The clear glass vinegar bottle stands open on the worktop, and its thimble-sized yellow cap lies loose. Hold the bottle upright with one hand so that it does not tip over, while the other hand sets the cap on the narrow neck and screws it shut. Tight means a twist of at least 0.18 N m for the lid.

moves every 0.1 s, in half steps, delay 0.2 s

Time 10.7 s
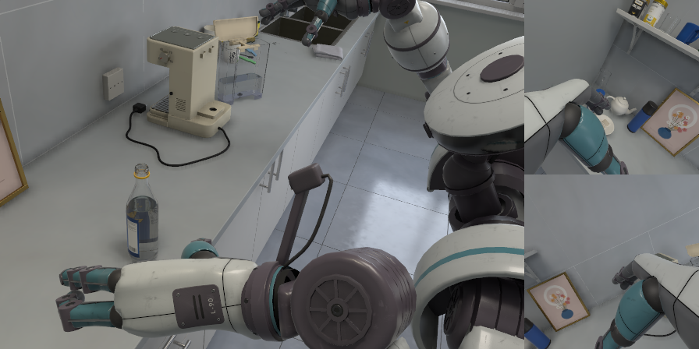C533 R523578522433555450435489575119t521486652i530630654m506630655e651631570 L479598344462554575588496548119t521513652i530370654m506370654e550657248

hold
R492510490504498500500t500503501i500497501m500496500 L494510510502504500500t500497501i500503501m500504500
R479526477512494498500t500507501i500493501m500493500 L487524526506508502500t500493501i500507501m500507500
R469540463518490497500t500510501i500490501m500490500e502474502 L479536539510512504500t500490501i500510501m500510500
R463546455520488497500t500511500i500490500m500489500e464508507 L477542545514514504500t500495501i500504500m500502500
R457550453520486499500t500510500i500490500m500489500e436536508 L475546549516516504500t500484502i500510501m500506500
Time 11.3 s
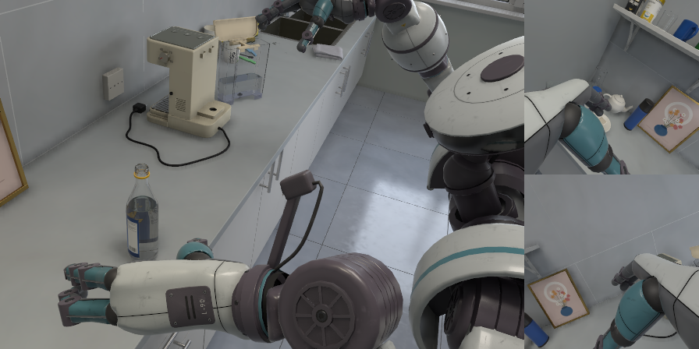C533 R520582519435558451433486572112t521492653i530624655m506625654e652628570 L477601348464552578590495544112t522508653i530376655m506375654e550659249

R450560449524484497500t500510500i500490500m500489500e418548506 L470552557516518506500t500499500i500501500m500502500
R444572440528482497500t500511500i500490500m500489500 L464560569518522507500t500496500i500503500
R440580432532480495500t500511500i500490500m500489500 L462570575522524507500t500485500i500510500m500507500
R438586430534478495500t500511500i500489500m500489500 L462574579524524507500t500502500i500499500m500501500
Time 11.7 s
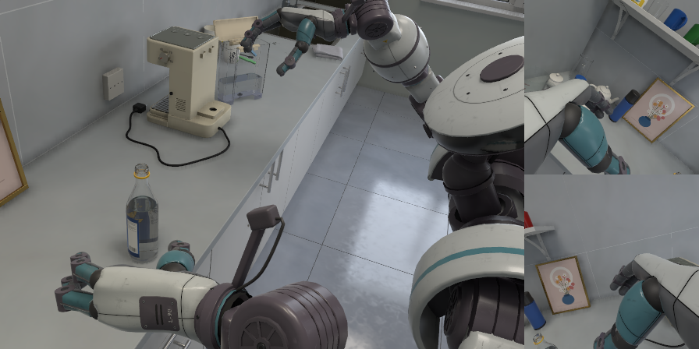C533 R511594509441567455425475561086t521505653i530610655m506611654e641633571 L472610360474542587595494532096t522499654i530383655m506381654e552670253

R436588434534478497500t500503500i500499500m500499500 L464572581524524507500t500507499i500496499
R438588438534480497500t501514499i500492499m500496499 L466570583524526507500
R440590440534480497500t500499500i500498500m500498500 L466570583524526507500t500505499
R440592440532480497500t500502500i500496500m500496500 L466572583522524507500
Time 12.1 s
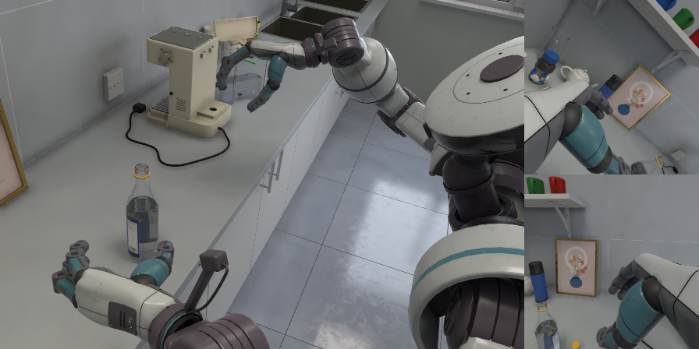C533 R498612495450579465416465541066t522515653i530602655m506602654e620644570 L465625378489527596599495513097t521500654i530383655m506382654e553684261

R440594444532480497500t500507500i500494500m500497500 L468572585520520505500e490566564
R441596450534480497500t501521497i500487498m500494499 L473570587518516505500e486562568
R441600454534478497500t500501500i500499500m500499500 L477568589512512504500e482556571
R443602458532478495500t499492501i500506501 L479568589
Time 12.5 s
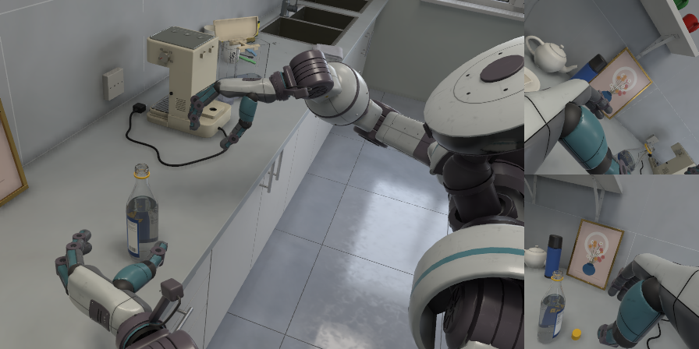C533 R485632483456587479410460519052t522523653i530594655m506597654e603653565 L459639396505512599600499495100t521502654i530382654m506382654e551697273

R445606464532480497500i500508501 L483564591
R445608472534480497500 L487564592
R453602479528482497500t500498500 L492558584
R462586489520488499500 L496548572
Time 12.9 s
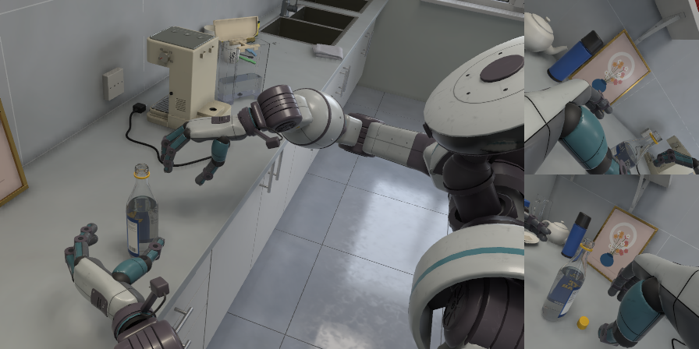C533 R473654475461592495408461495056t521520654i530597655m506597654e591660558 L456652414509509599600500491100t521502654i530382654m506382654e547708287

R474562497510494500500 L500532552
R484540500 L503520534
R492522502 L503512518
hold
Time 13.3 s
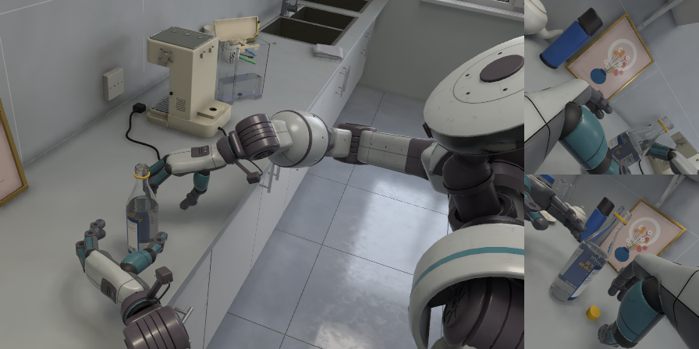C533 R466670473463593504408464483057t521519653i530597655m506597654e586666554 L455661428509509599600500491100t521502654i530382654m506382654e546716301

hold
hold
hold
R484504498500500490500t500503500i500498500m500499500
R468510495499500480500t500506500i500495500m500495500
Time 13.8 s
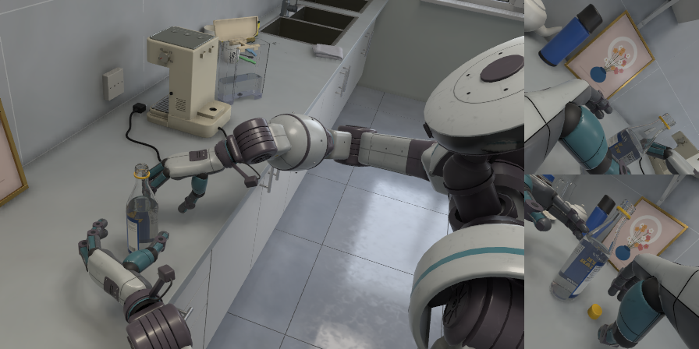C533 R465672473463593504408464483057t521519653i530597655m506597654e587667554 L455662429508509599600500491100t521502654i530382654m506382654e547717303

R456516489497500472500i500495500
R454522489497500468500t500505500i500495500m500495500
R460528493497500466500t500504500i500495500m500495500
R470536495497500468500t500504500i500494500
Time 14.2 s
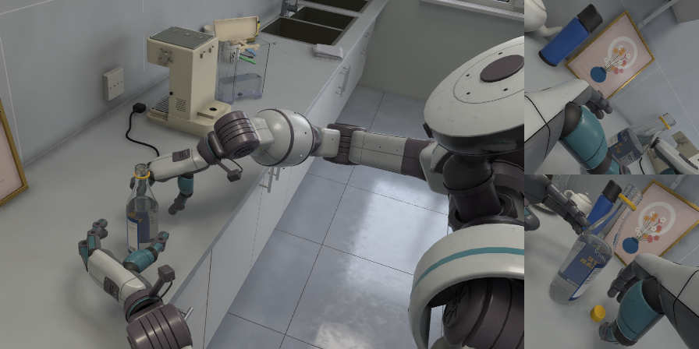C533 R459675472478597502404478484047t521524654i530592655m506592654e578665551 L455662429508509599600500492100t521502654i530382654m506382654e547717303

R482540497497500476500t500504500i500494500m500496500
R490538498498500486500t500505500i500494500m500496500
R498530500500500494500t500505500i500494500m500496500
R500520500t500505500i500494500m500496501
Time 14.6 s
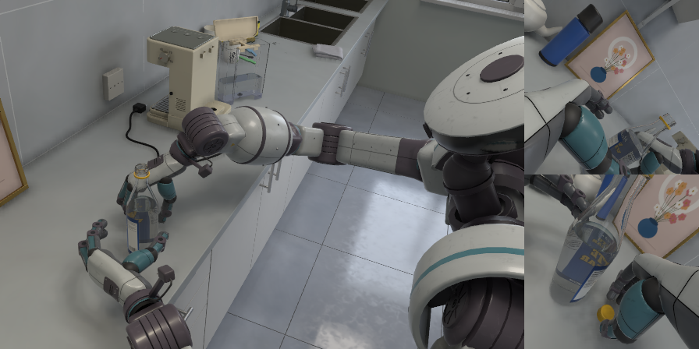C533 R454683471498600500401498484037t521529654i530585655m506587654e567663545 L455662429508509599600500492100t521502654i530382654m506382654e547717303

Rt500505500i500494500m500496501
Rt500502500i500499500m500495500
Rt500500499m500494499
Rm500494499
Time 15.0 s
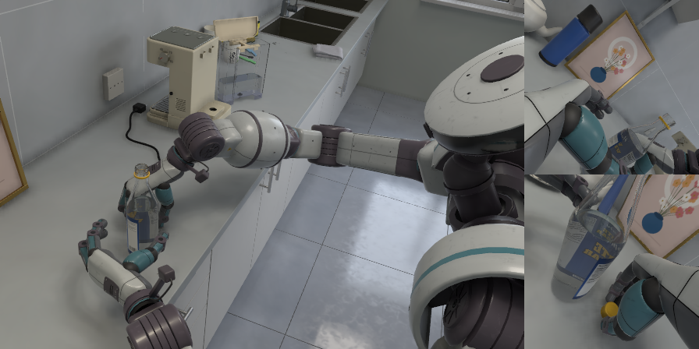C533 R454686471500600500401500484027t521533654i530580655m506582655e566664544 L455662429508509599600500492100t521502654i530382654m506382654e547717303

Rm500495500
Rt500502500i500498500m500501500
Rt501515497i500491497m500498498
Rt502527492i500483494m500494496
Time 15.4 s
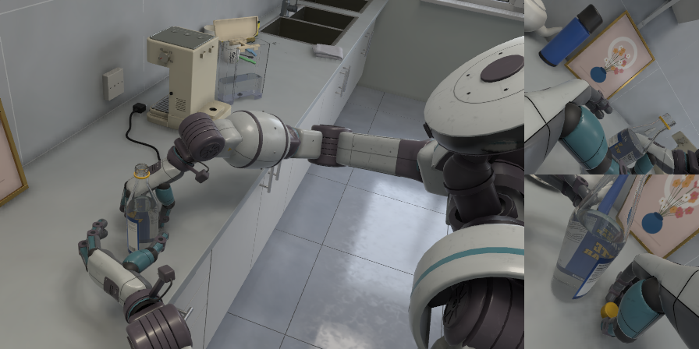C533 R454686471499600500401499484026t521532653i530580655m506576655e566664544 L455662429508509599600500492100t521502654i530382654m506382654e547717303

Rt504535487i499477491m500489495
Rt504533488i499478492
R500498500m501489496 Lt500499500i500503500m500502500
R500482500i500477492 Lt500496500i500506500m500505500
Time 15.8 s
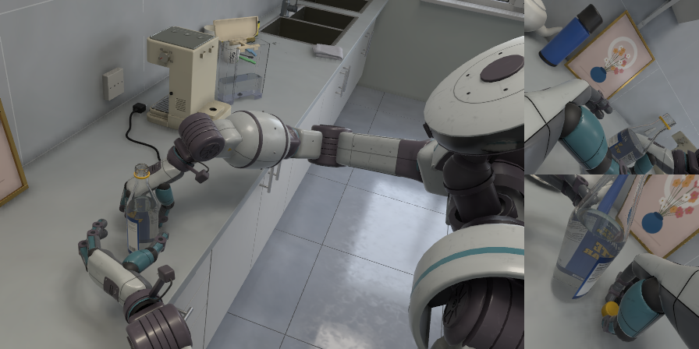C533 R454686471499600500401500484021t521536652i530578654m505577653e567664544 L455662429508509599600500492100t521502654i530382654m506382654e547717303

R502460500500498504500 Li500506500
R506428502499498520500 Lt500497500i500506500m500505500
R512406502499496538500 L500502504t500497500i500506500m500505500
R518390501499496548500e549500531 L503512520t500497500i500506500m500505500
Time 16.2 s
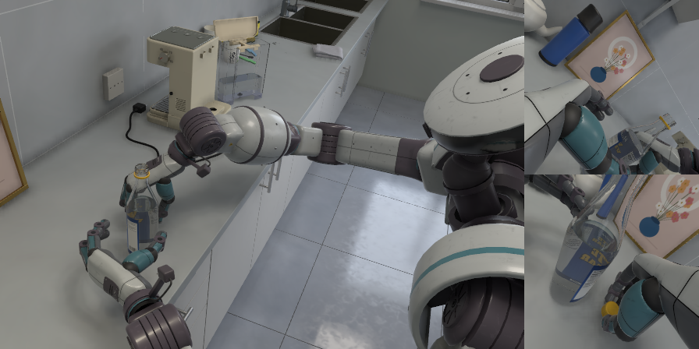C533 R454681471497600500401497483021t521536653i531578655m506577654e566663545 L455662429508509599600500492091t522499654i530388654m506386654e547717303

R518386497499494550500 L503524540t500497500i500506500m500505500
R514384494501494532500 L504528564t500497500i500506500m500505500
R512382492502494512500 L506524582t500497500i500506500m500505500
R510378484502494502500 L507514590t500497500i500505500m500505500
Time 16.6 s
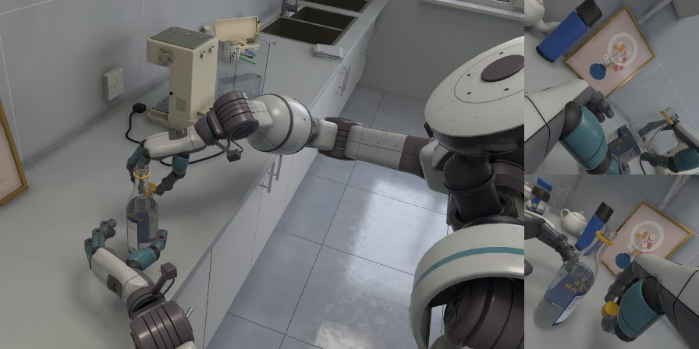C533 R456658471465594500408465480021t521536653i531578655m506577654e574661550 L455666435508509599600500492081t522495654i530396654m506393654e547719307

R509380478 L507508588t500497500i500505500m500505500
R509384468500496494500 L508502580t500497500i500505500m500505500
R507392456502494490500 L506500566t500496500i500505500m500505500
R502420436502494488500 L503500544t500496500i500505500m500505500
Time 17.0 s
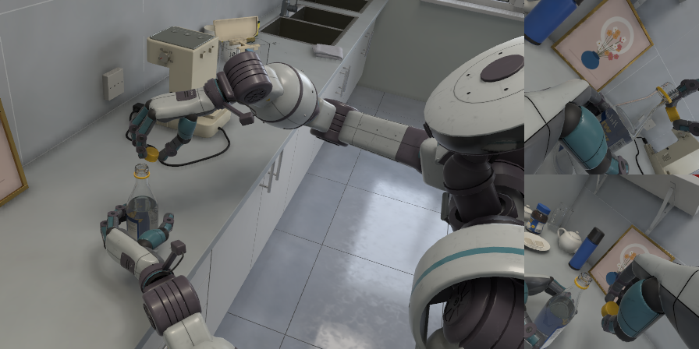C533 R458632467463593500410464476021t521536653i531578655m506577654e568649551 L457668453509509599600500491071t522492654i530402654m506399655e546725324

R498456424502496488500 L503500526t500496500i500504500m500505500
R496500434502496490500 L500500512t500496500i500504500m500505500
R495530456 Lt500496500i500499500m500505500
R495536478 Lt500495500m500505500
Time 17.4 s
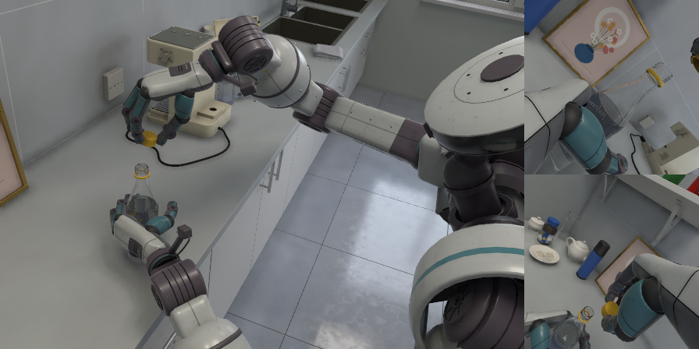C533 R459618454471596500408472473021t521536653i531578655m506577654e554636544 L458668462509509599600500491061t522488654i530408654m506405655e546727336

R498524492500500500500e496520492 L502500502t500495500m500505500
R500512496 Lt500494500m500505500
Lt500494500m500505500
L500500500t500494500m500505500
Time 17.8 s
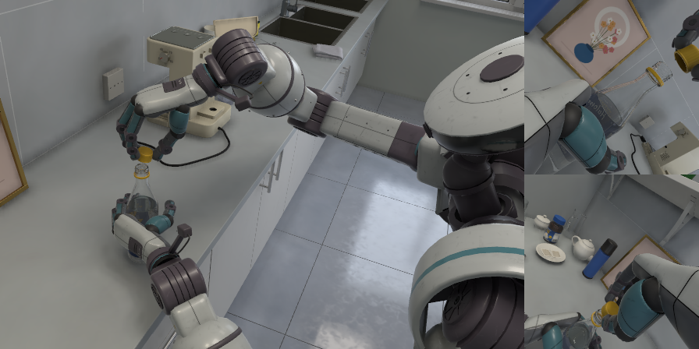C533 R458625449472596500408474472021t521536653i531578655m506577654e550638541 L458668462508509599600500492053t522482654i530406654m506411655e546727336

L500500500t500495500m500505500
Lt499495500m500505500
Lt499495500m500505500
Lt500494500m500505500
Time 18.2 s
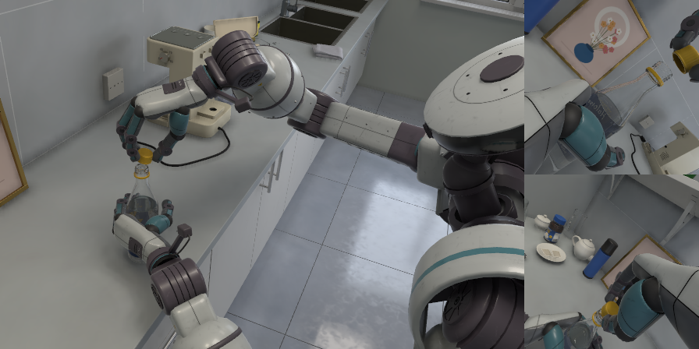C533 R458625449472596500408473472021t521536653i531578655m506577654e550639540 L458668462508509599600500492043t522475654i530406654m506418655e546728336

Lt500494500m500505500
Lt500500499m500505500
Lm500505500
Lt500502500m500505500
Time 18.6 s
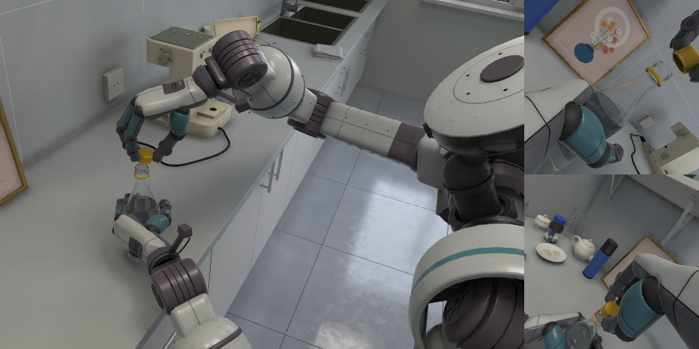C533 R458625449472596500408473472021t521536653i531578655m506577654e550639540 L458668462508509599600500492034t521469654i530406654m506424655e546728336

Rt505532488i498477491 Lm500505500
Lm500505500
Lt500498500m500501500
Lt501486497i500508499m500503498
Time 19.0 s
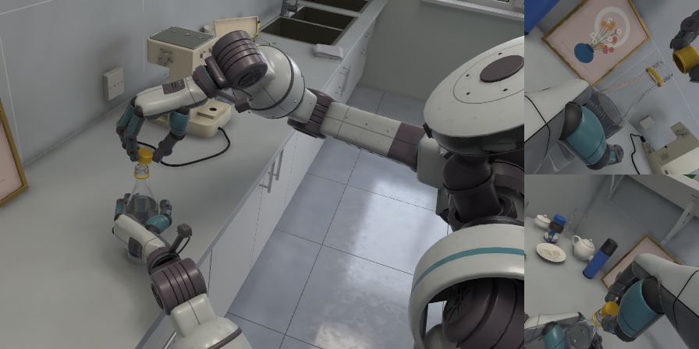C533 R458625449472596500408473472021t521536653i530578655m506577654e550639540 L458668462508509599600500492033t521472653i530406654m506430655e546728336

Lt502473493i500516497m500507496
Lt503467489i500521495m500510494
Lt502476492m500510495
Lt502482494
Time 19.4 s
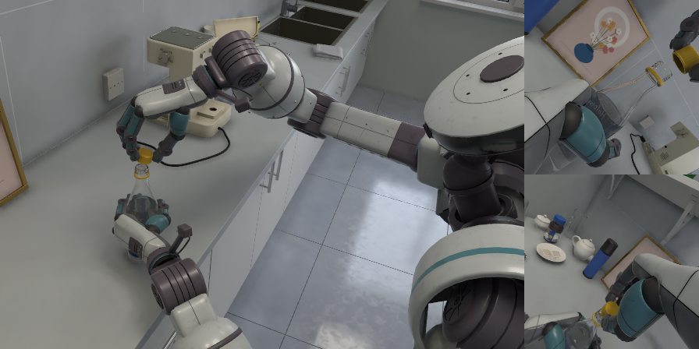C533 R458625449472596500408473472021t522536653i530578654m506576654e550639540 L458668462508509599600500492013t522458650i530415653m506434653e546728336

Lt501484495i500508499m501505498
Lt501482494
hold
hold
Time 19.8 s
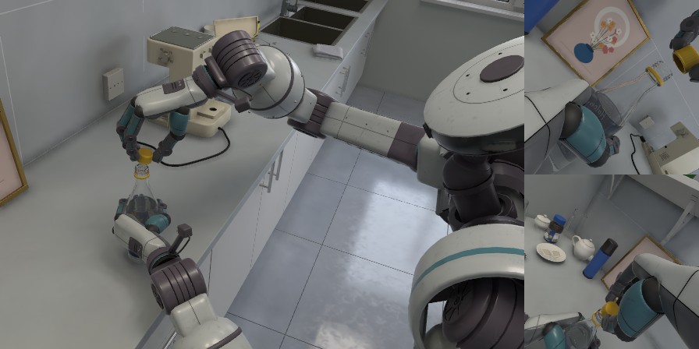C533 R458625449472596500408473472021t522536653i530578654m506576654e550639540 L458668462508509599600500492007t522457649i530420651m506438650e546728336

R500510496
R500520494
R500520496
R500510498 Lm500503499
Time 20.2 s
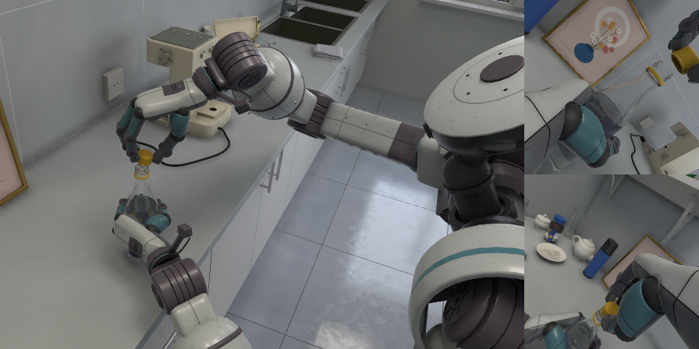C533 R458626449472596500408473472021t522536653i530578654m506576654e550640540 L458668462508509599600500492008t522457649i530420652m507438650e546728337

R498504498
R496504498
R494504500
R494502500500500498500
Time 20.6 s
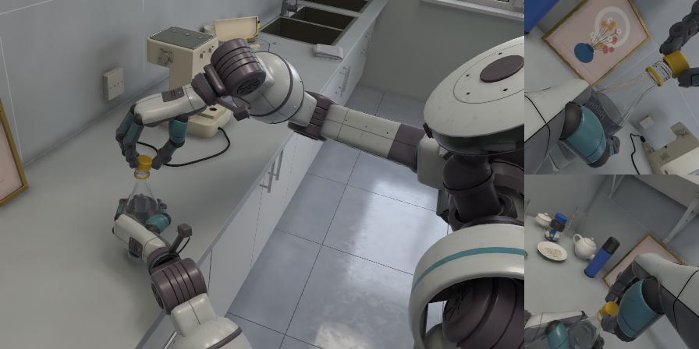C533 R458628448472596500408473472021t522536653i530578654m506576654e550641540 L458668462508509599600500492008t522457649i530420652m507438650e546728337

R492502500500500488500
R490502498499500478500
R488500498499500472500
R490502500501500472500
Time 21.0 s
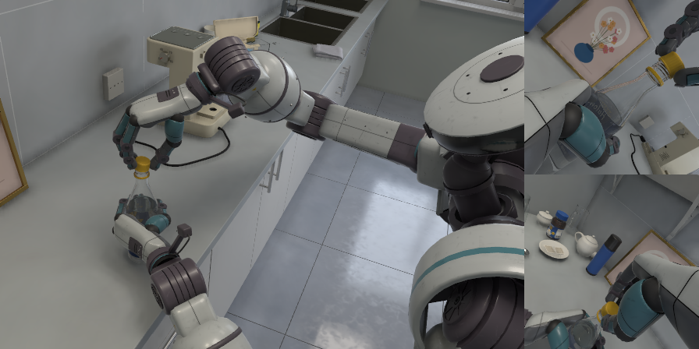C533 R457629448478598499406479472021t522536653i530578654m506576654e549641539 L458668462509509599600500491008t522457649i530420652m507438650e546728336

R494504500501500476500
R496504500501500480500
R498504500
Rt503532488
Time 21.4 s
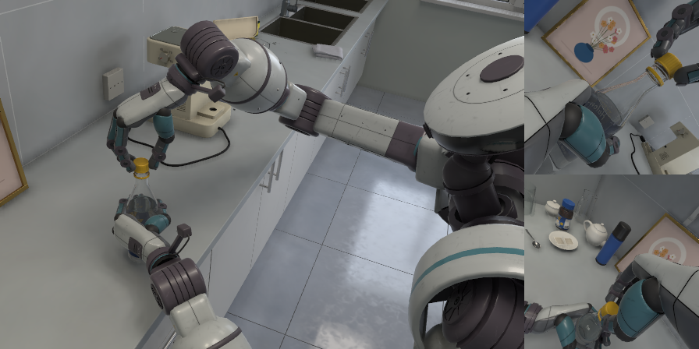C533 R456630448497600500404497472021t522536653i530578654m506576654e544635535 L458668462509509599600500491008t522457649i530420652m507438650e546727336

R500500500500500500500
hold
hold
R500504500
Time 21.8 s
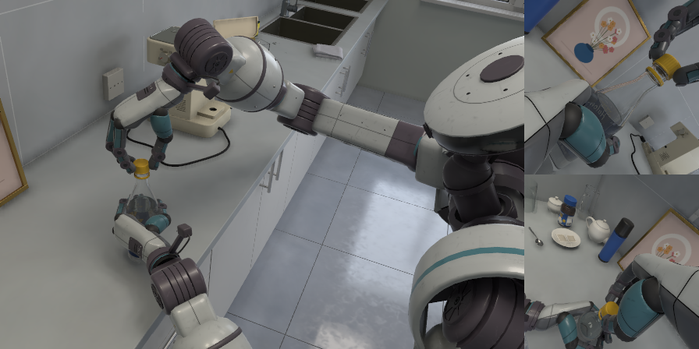C533 R456630448500600500404500472021t522536653i530578654m506576654e542634534 L458668462508509599600500492008t522457649i530420652m507438650e546728336

R500508500 Lt501481494i500509498m500502500
R500508500
R500506500500504500500
R498502500500526500500
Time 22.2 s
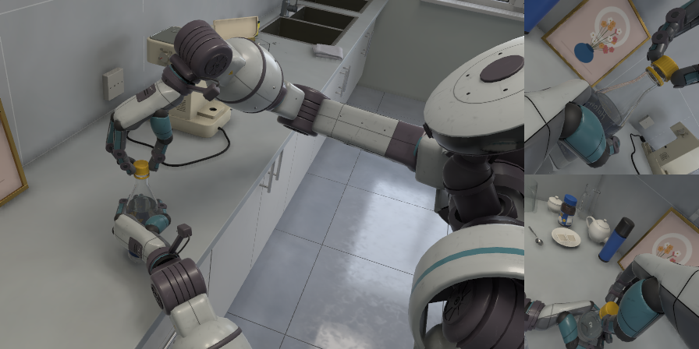C533 R456631448500600500404500472021t522536653i530578654m506576654e542635534 L458668462508509599600500491008t522457649i530420651m507437651e546728336

R498502500500554498500
R498504498502582498500e467478467
R498504498502598500500 Lt500482494m500504498
R496502498502590500500
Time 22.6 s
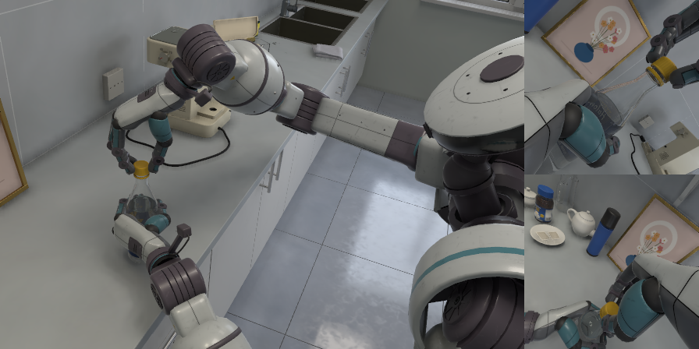C533 R456632449500600499400500498021t522535653i530578654m506576653e541633533 L458668462509509599600500491008t522457649i530420651m506437651e546727336

R496502498504576500500e465448461
R498502500504568498500e479394479
R498502500502566498500e494350488
R498502502502568498500e497338476
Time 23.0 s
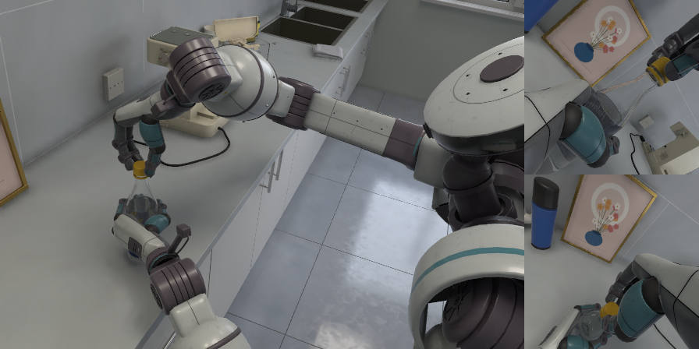C533 R455632448500600499417500556021t521535653i530577654m506576653e533627524 L458668462509508599600499491008t522457649i530421651m506437651e545727336

R498502502502568500500e497348460 Le504500500
R496502502502576500500e496358442
R498502504500590498500e496356418
R498502504500602498500e493366398
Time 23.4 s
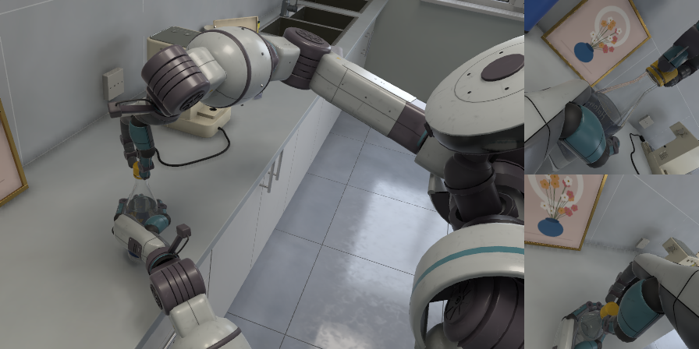C533 R455632449500600500453500588021t521535653i530577654m506576653e532596519 L458668462509508599600500491008t521457649i530421651m506437651e546727336

R498502504502608500500e491394392
R498502504502610500500e491418394
R498502506502610498500e489442400
R500500506500612498500e490464418
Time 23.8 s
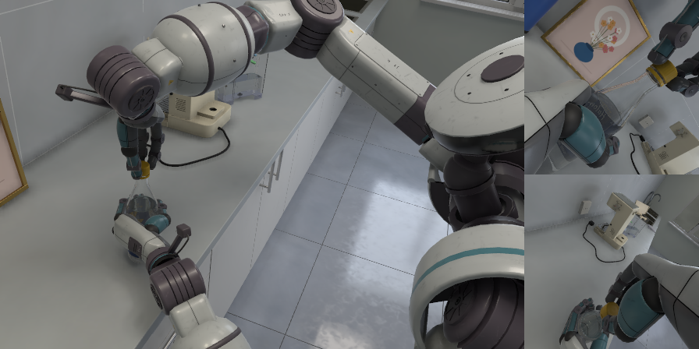C533 R456632449499600500525500597021t521535653i530577654m506576653e531569501 L458668462509508599600500491008t521457649i530421651m506437651e545727336

R500500504500612500500e486488444
R500502502502610500500e487508474
R500502502500610500500
R502502502498610500500e499516528
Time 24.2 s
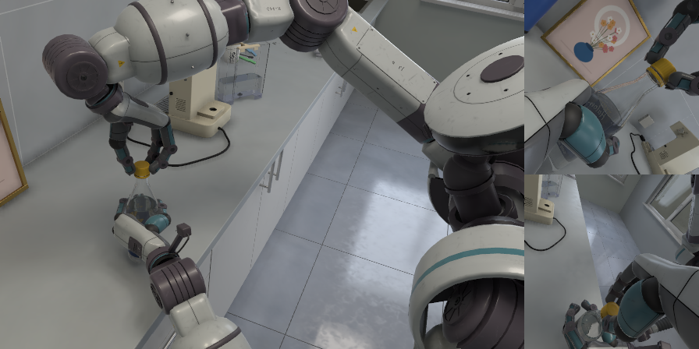C533 R456632449499600500587501549021t520535653i530577654m506576654e529561485 L458668463509509599600499491008t521457649i530421651m506437651e545727336

R502502504498610500500
R500502502498610500500e522506567
R500504502498608500500e529526603
R500502502498608500500e542536625
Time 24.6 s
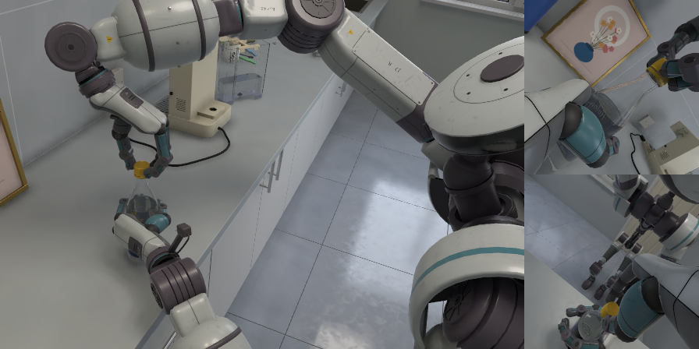C533 R456632449499600501596501472021t520535653i530577654m506576654e529563488 L458668463509509599600500491008t521457649i530421651m506437651e545727336

R500502504498610500500e556530628
R500502502496610502500
R500502500496610502500
R500502498498606502500
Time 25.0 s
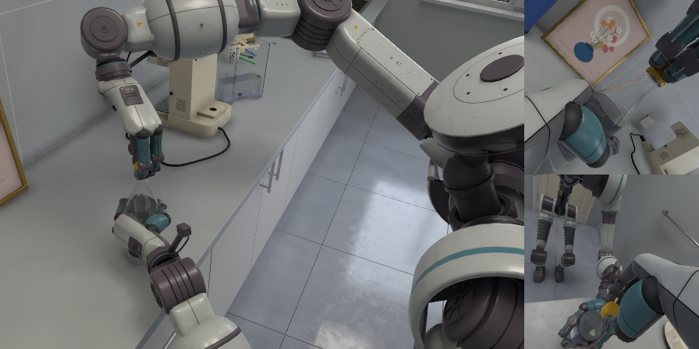C533 R457632449501600502548501412021t520535653i530577654m506576654e537568510 L458668463509509599600500491008t521457649i530421651m506437651e545727336

R498502500498586504500e568470554
R498502502498560504500t512533489i499480493e549492547
R496502504498532502500
R496502502498512502500t517533489i498482493m501486495
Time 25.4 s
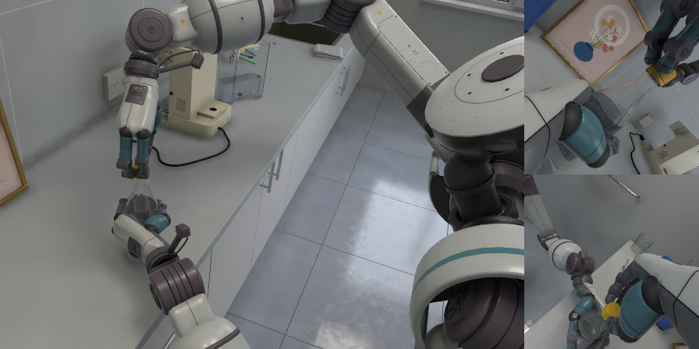C533 R457632448501600501484501401020t513536652i530575654m506578654e552560524 L458668462510508599599499490008t521457649i530421651m506437651e545727335

hold
Rt518534488m500486495
R498502504t512523494i499488496m500491497 Lt501488497i499505499m500502500
Rt503505499i500497499m500498499e500508506 Lt500497500i500501500m500501500
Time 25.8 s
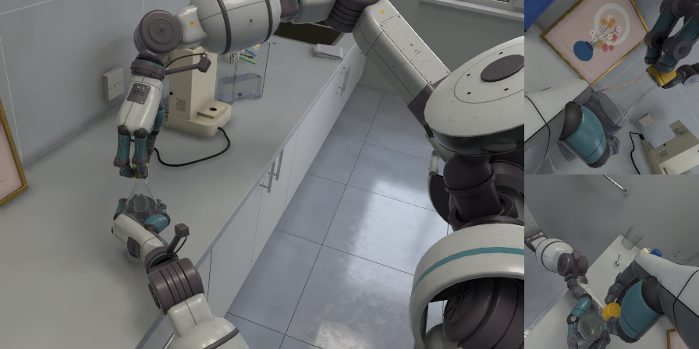C533 R457632448500600500476500403021t512535652i530574654m507579654e555560527 L458668462511509599599499489007t521457649i530421651m506437651e544726335

R496500502t500499500i501500500m501500500 Lt500501500i500499500m500499500
Ri500501500m500501500e498512508
Rt501500500e498516510 Lm500499499
Rt501500500i499501500m500501500e498516510 Lt499499500i500501500
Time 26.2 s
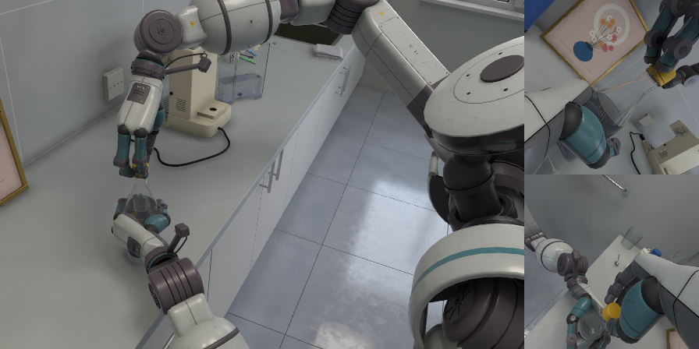C533 R457632448500600500476500403024t511534652i531575654m507580655e555562528 L458668462510509599599499490013t522460650i530418651m506436651e544727335

R498494500t501497500i499504500m500503500e498514508 Lt499502500i500498500m500497500
R498474500t505493500i499510500m500507499e500514510 Lt499510502i500490502m500487502
R504450504500502502500t507491501i499515500m500510500e506514516 Lt499517503i500482503m500477503
R520422513500502506500t507491501i499517500m500511500e527506529 Lt500523502i500476502m500475502
